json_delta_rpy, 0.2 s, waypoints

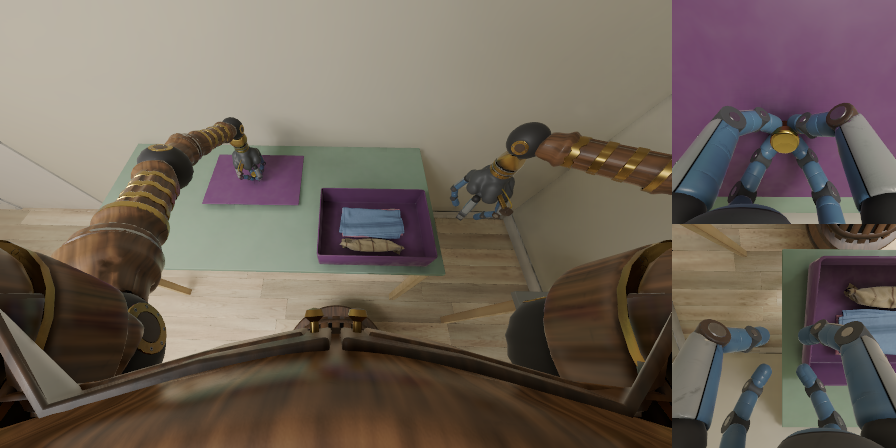R 507 -454 1056, -5 0 -100, 72 70 -4, 56, tips 0 -38 179, 38 0 179, 0 38 179, -38 0 179. L 839 403 832, 0 0 -100, -70 72 0, 17, tips 0 19 174, 17 0 173, 0 -17 173, -18 0 174. Base. Head 0 62. Camera 103 -1 1716, 46 0 -89, 0 -100 0

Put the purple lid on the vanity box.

{"right": {"position": {"x": -0.2, "y": 0.0, "z": 0.1}, "rotation": {"roll": 0.2, "pitch": -0.4, "yaw": 0.0}, "grip": 0.28, "thumb": {"thumb_x": 0.0, "thumb_y": -0.1, "thumb_z": 0.0}, "index": {"index_x": 0.6, "index_y": 0.0, "index_z": 0.0}, "middle": {"middle_x": 0.0, "middle_y": 0.1, "middle_z": 0.0}, "ring": {"ring_x": -0.1, "ring_y": 0.0, "ring_z": 0.0}}, "left": {"position": {"x": -1.8, "y": -0.3, "z": 1.6}, "rotation": {"roll": 0.1, "pitch": -0.2, "yaw": 0.0}, "grip": 0.01, "thumb": {"thumb_x": 0.0, "thumb_y": -12.5, "thumb_z": -7.7}, "index": {"index_x": -22.6, "index_y": 0.2, "index_z": -15.7}, "middle": {"middle_x": 0.9, "middle_y": 21.9, "middle_z": -14.9}, "ring": {"ring_x": 23.5, "ring_y": 0.2, "ring_z": -15.7}}, "base": {"forward": 0.0, "left": 0.1, "turn_left": 0.0}, "head": {"pan": 0.1, "tilt": 0.0}}
